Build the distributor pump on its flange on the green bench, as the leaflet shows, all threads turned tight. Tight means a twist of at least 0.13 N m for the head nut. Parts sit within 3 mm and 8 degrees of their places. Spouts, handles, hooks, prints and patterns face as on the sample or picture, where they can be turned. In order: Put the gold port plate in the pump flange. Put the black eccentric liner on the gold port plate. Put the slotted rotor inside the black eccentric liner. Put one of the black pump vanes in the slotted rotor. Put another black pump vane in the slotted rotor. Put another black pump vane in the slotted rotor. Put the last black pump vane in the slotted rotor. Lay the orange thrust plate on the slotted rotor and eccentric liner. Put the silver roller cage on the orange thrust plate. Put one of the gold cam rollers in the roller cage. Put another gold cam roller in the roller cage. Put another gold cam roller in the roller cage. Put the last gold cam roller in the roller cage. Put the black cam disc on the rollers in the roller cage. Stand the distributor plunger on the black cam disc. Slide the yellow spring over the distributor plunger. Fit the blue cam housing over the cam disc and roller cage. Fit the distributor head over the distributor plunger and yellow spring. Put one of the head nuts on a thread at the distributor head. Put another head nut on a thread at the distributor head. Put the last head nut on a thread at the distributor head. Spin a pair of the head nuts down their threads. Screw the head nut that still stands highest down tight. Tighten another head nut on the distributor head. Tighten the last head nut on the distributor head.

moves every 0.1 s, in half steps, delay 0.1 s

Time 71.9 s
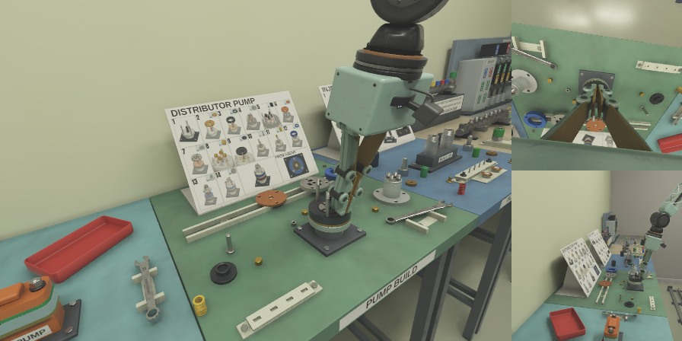C523 R537563355484597519414496449003e614397287

R500502500504500491510
R498502501503500494503
hold
R500500500
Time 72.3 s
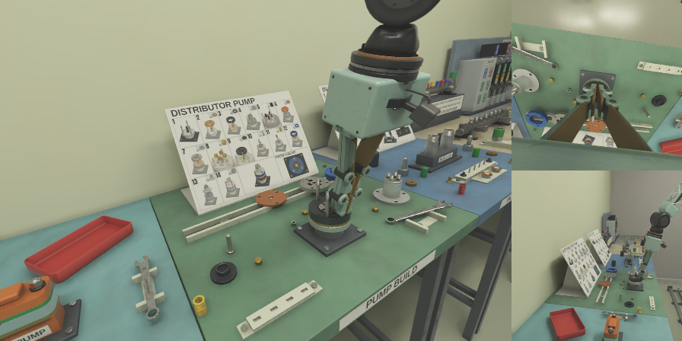C523 R536564355487597520414500449008e612397286

hold
hold
hold
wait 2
R500476500
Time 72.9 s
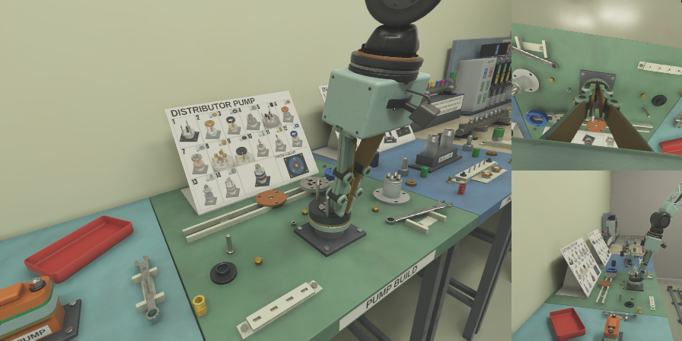C523 R537564355487597521414500449008e612397286

R500448500
R498422501
R496420505499500498540
R495440507499500498540
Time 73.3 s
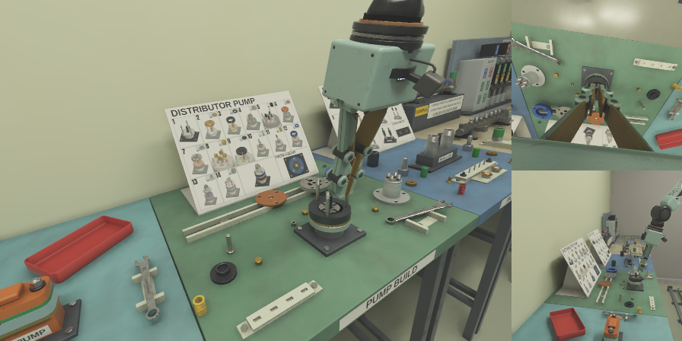C523 R536552355487597521414500449008e617394282

R493466508500500500540
R495490507500500500540
R499498503500500500540
R500500500500500500540
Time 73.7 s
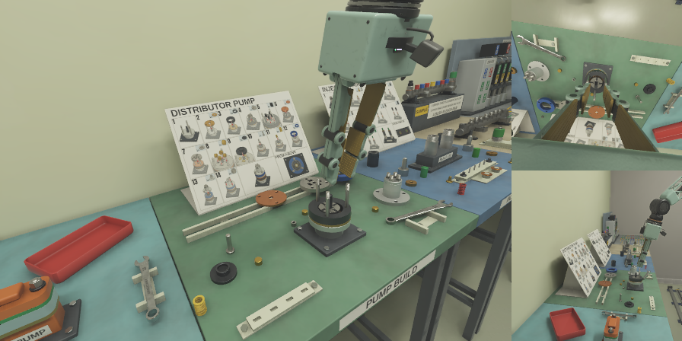C523 R535546357487597520414500449042e620393280

R500500500500500500540
R500500500500500500529
hold
hold
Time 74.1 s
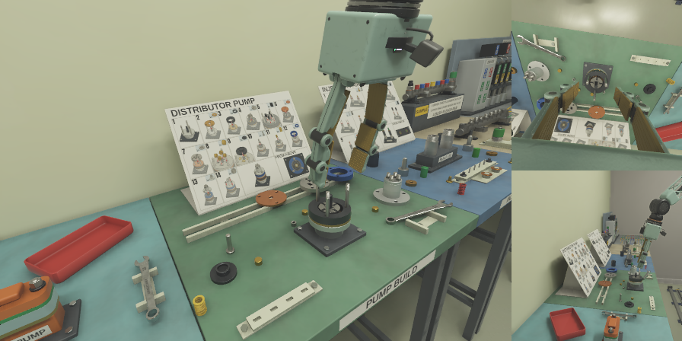C523 R535546357487597520414500449093e620393280

hold
R497490504500502500500
R492482511499510498500
R476486531496532497500
R457500555491554496500
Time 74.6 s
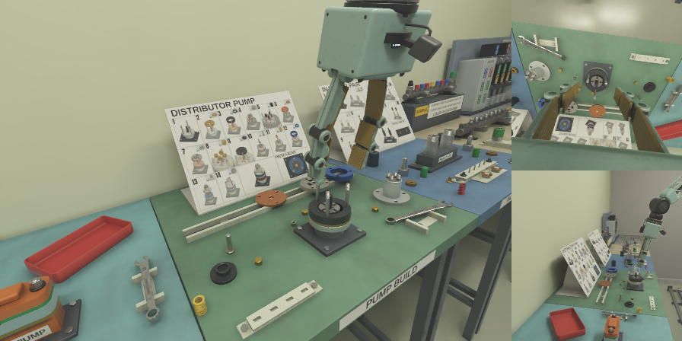C523 R535543357488597520413500451093e620393280

R442516574488574495500
R437524581487584498500
R431532587488588499500
R432538590488590502500
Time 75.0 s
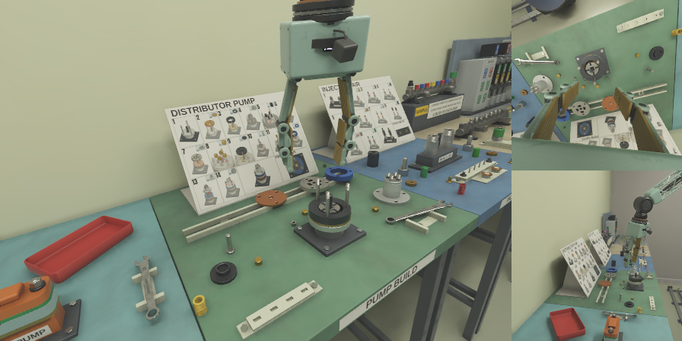C523 R524545371500599515400500498093e604403293

R432544589489588506500
R434550585491584509500
R442554574494572510500
R453558561496558509500
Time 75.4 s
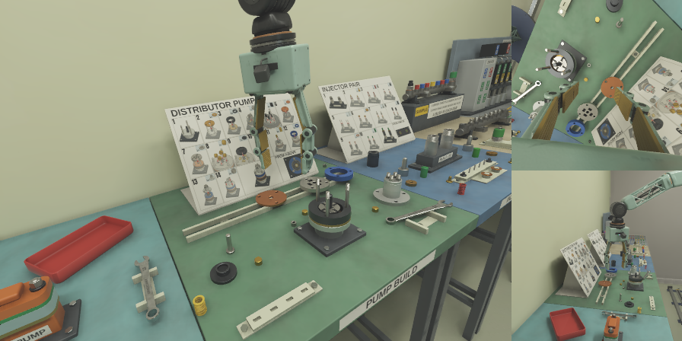C523 R511553389505600503418502558093e587422314

R466558543499542507500
R477562528501530506500
R487550514501516506500
R494532506503506505500
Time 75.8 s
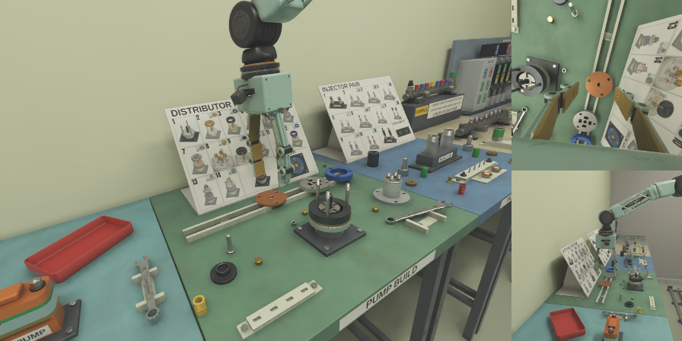C523 R503565399502600499442502581093e580435325

R500514500
hold
hold
hold
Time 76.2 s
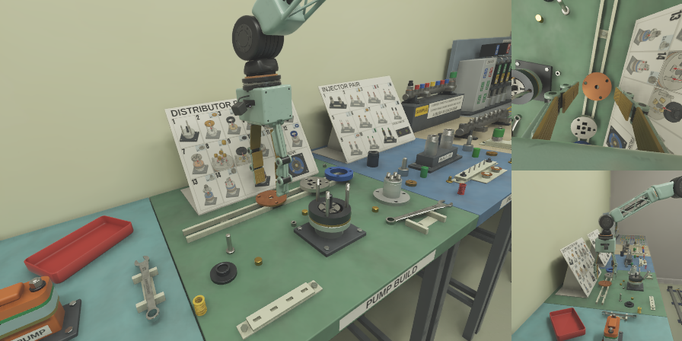C523 R503570399501600500444501583093e580436326

R500518500
R500534500
R500542500
R499532498500500500486
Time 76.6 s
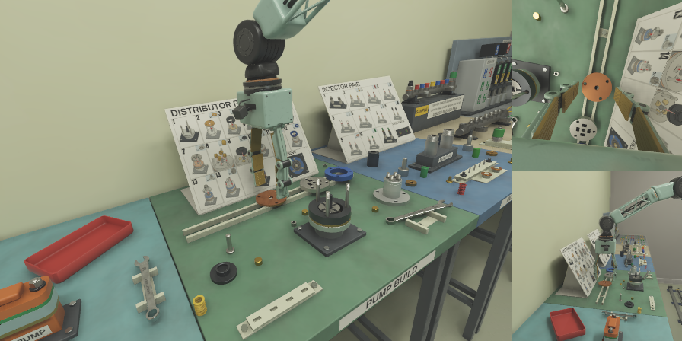C523 R503573400500600500444500583093e579437326

R500518500
R500508500
hold
hold
